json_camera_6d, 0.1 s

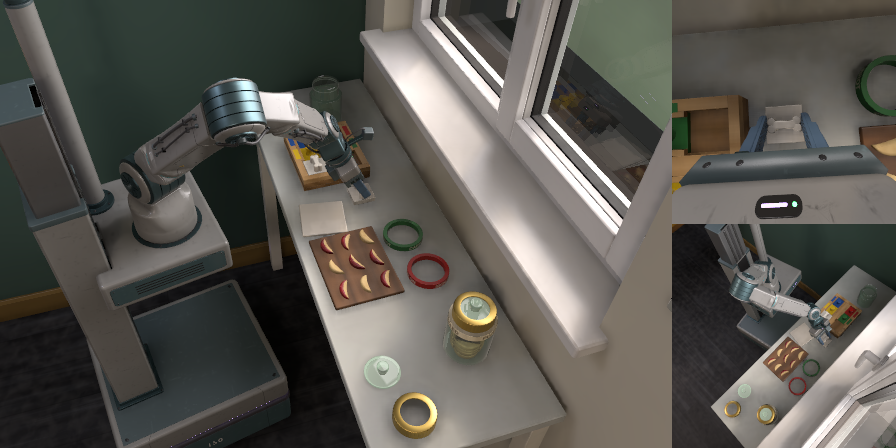R 65 -96 1563, 45 52 73, 31 67 -67, 47. Base. Camera 1079, -1 -70 -71
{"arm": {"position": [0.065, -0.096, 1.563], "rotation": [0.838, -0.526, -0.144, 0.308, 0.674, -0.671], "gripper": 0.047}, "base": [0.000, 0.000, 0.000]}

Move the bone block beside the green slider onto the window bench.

{"arm": {"position": [0.065, -0.096, 1.563], "rotation": [0.838, -0.526, -0.144, 0.308, 0.675, -0.671], "gripper": 0.062}, "base": [0.000, 0.000, 0.000]}
